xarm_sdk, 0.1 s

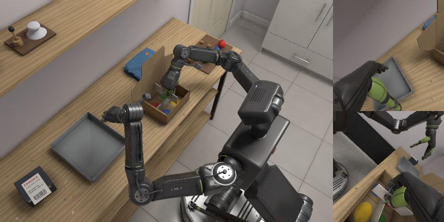R 477 -36 912, 0 6 -100, -15 99 6, 0, tips 13 39 124, 23 53 125, 2 50 125, -10 43 56, -22 41 51. L 513 290 1007, 0 0 -100, -100 0 0, 96, tips 15 12 123, 21 -106 124, 4 -106 125, -13 -107 122, -28 -104 102. Base. Camera -9 693 2015, 33 -47 -82, -80 -61 3
right.set_servo_cartesian([477.4, -36.1, 912.2, 176.8, 0.3, -171.4])
right.set_gripper_position(0)
right.move_thumb(13.4, 39.1, 123.6)
right.move_index(22.8, 53.3, 124.6)
right.move_middle(2.1, 50.3, 124.8)
right.move_ring(-10.3, 43.0, 55.7)
right.move_little(-21.8, 41.4, 50.9)
left.set_servo_cartesian([512.7, 290.5, 1006.7, 179.9, -0.1, -90.0])
left.set_gripper_position(850)
left.move_thumb(15.1, 12.0, 123.1)
left.move_index(21.1, -105.6, 124.2)
left.move_middle(4.0, -106.2, 125.3)
left.move_ring(-12.5, -106.9, 121.5)
left.move_little(-28.1, -104.4, 102.2)
base.move(0.0, 0.0, 0.0)

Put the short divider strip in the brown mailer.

right.set_servo_cartesian([477.4, -35.7, 911.1, 176.9, 0.2, -171.7])
right.move_thumb(13.6, 56.3, 116.7)
right.move_index(21.7, 46.4, 121.7)
right.move_middle(5.2, 39.4, 118.7)
right.move_ring(-10.6, 43.3, 55.4)
right.move_little(-21.4, 41.3, 50.8)
left.set_servo_cartesian([512.7, 290.6, 1006.6, 179.9, 0.0, -90.0])
base.move(0.1, -0.1, 0.0)
